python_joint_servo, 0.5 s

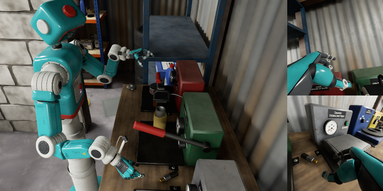R joints -1 27 20 106 21 -54 67, 371 -320 92, 61 35 -71, 50 -87 0, 23, tips 10 8 82, 10 53 83, 4 29 49, -7 26 44, -14 26 39. L joints 31 22 -13 138 10 -68 63, 384 86 322, 69 -57 -44, -70 -38 -61, 38, tips 10 2 82, 10 -64 83, 4 -28 49, -7 -26 43, -14 -25 39. Torso joints 439. Camera 399 -758 720, -3 82 -57, 100 4 1
right.servo_j([-0.011, 0.468, 0.344, 1.842, 0.373, -0.942, 1.165])
right.gripper.move(0.023)
right.move_thumb(0.010, 0.008, 0.082)
right.move_index(0.010, 0.053, 0.083)
right.move_middle(0.004, 0.029, 0.049)
right.move_ring(-0.007, 0.026, 0.044)
right.move_little(-0.014, 0.026, 0.039)
left.servo_j([0.533, 0.385, -0.232, 2.416, 0.179, -1.180, 1.106])
left.gripper.move(0.038)
left.move_thumb(0.010, 0.002, 0.082)
left.move_index(0.010, -0.064, 0.083)
left.move_middle(0.004, -0.028, 0.049)
left.move_ring(-0.007, -0.026, 0.043)
left.move_little(-0.014, -0.025, 0.039)
torso.move(0.439)

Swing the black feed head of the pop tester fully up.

right.servo_j([0.206, 0.428, 0.208, 1.555, 0.261, -0.862, 1.137])
right.gripper.move(0.017)
right.move_thumb(0.010, 0.012, 0.082)
right.move_index(0.010, 0.050, 0.083)
right.move_ring(-0.007, 0.026, 0.043)
right.move_little(-0.014, 0.025, 0.039)
left.servo_j([0.615, 0.509, -0.372, 2.366, 0.262, -1.060, 0.884])
left.gripper.move(0.019)
left.move_thumb(0.010, -0.007, 0.083)
left.move_index(0.010, -0.054, 0.083)
left.move_ring(-0.007, -0.026, 0.044)
